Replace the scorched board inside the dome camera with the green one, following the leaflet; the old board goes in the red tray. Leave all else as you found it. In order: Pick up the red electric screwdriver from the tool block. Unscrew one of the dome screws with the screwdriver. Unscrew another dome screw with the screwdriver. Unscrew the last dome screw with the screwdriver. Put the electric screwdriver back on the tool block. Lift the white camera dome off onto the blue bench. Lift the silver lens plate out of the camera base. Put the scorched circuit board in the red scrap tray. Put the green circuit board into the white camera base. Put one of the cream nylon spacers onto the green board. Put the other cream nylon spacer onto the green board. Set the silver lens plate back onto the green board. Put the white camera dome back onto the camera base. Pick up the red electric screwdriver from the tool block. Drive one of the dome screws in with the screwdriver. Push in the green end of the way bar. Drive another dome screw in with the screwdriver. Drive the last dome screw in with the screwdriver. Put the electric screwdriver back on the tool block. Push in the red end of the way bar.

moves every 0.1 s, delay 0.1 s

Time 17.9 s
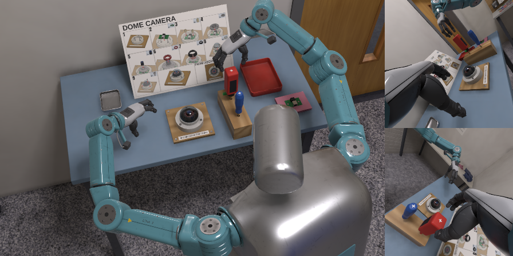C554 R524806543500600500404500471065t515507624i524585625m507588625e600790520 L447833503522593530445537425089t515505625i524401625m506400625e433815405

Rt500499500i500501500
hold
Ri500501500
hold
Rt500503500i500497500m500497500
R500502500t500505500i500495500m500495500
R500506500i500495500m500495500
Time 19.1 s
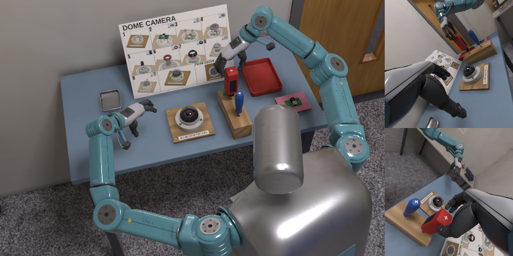C554 R524815543500600500404500471047t515517624i524578625m507579625e601795521 L447833503522593530446537425090t515506625i524401626m506400625e433815405

R500530500m500501500
R500525500
R500520500e507507500
R500513500
R500508500
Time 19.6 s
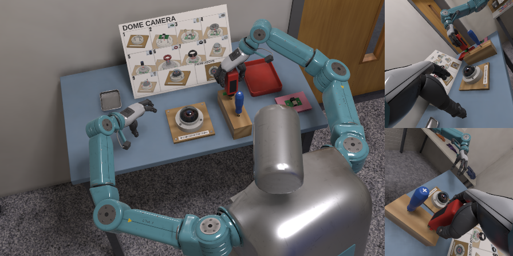C554 R524828543500600500404500471050t515514624i524579625m507579625e605802522 L447833503522593530446537425090t515506625i524401626m506400625e433815405

hold
hold
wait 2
R500501500
hold
hold
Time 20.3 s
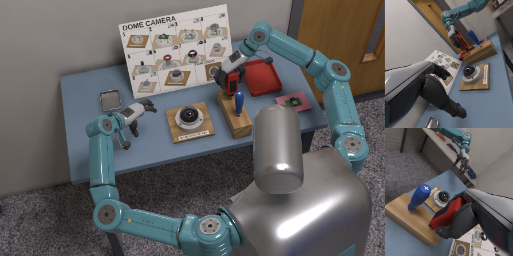C554 R524830543500600500404500471050t515514624i524579625m507579625e606803522 L447833503522593530446537425090t515506625i524401626m506400625e433815405

hold
Rt500506500i500494500m500495500
R501500500t500511500i500489500m500489500
Rt500512500i500488500m500488500
Rt500505499i500498499m500499499
R500500500t501516496i499495498m499496497
Rt502527492i498490497m499491496
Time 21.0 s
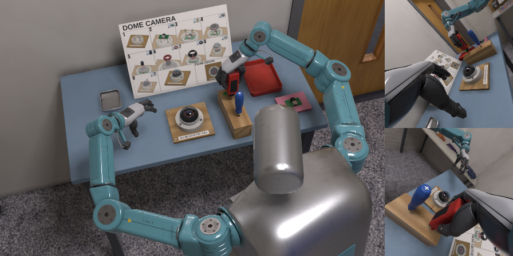C554 R524830543500600500404500471038t515519625i524572626m507572626e606803522 L447833503522593530446537425090t515506625i524401626m506400625e433815405

Rt502527492i498488497m499488496
Rt502527493i498485497m500486496
hold
hold
Rt502527492
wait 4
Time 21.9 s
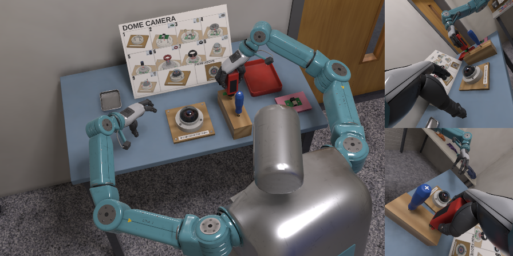C554 R524830543500600500404500471036t515522624i523573625m507573625e606803522 L447833503522593530446537425090t515506625i524401626m506400625e433815405

hold
R500495500
R500489500
R500479500
R500470500
R500458500
R497454498500501500500
